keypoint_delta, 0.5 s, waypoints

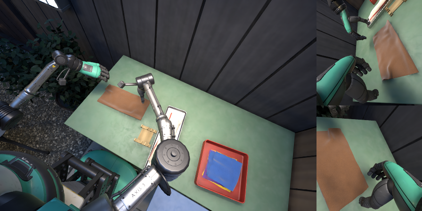R -52 708 395, 2 97 -26, -13 26 96, 62, tips 15 8 125, 21 85 126, 4 85 126, -13 86 122, -27 88 110. L -296 692 491, 7 96 29, -99 3 14, 52, tips 15 -13 124, 21 -80 125, 4 -80 125, -13 -80 122, -28 -82 109. Base. Camera 1560, 5 90 43, 100 -5 0

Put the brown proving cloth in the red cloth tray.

R440489465550520554462494530t500500500i500501500m500500500r500500500l500501499 L479407445496488524488490538t500500500i500500500m500500500r500500500l500500500 B500500500
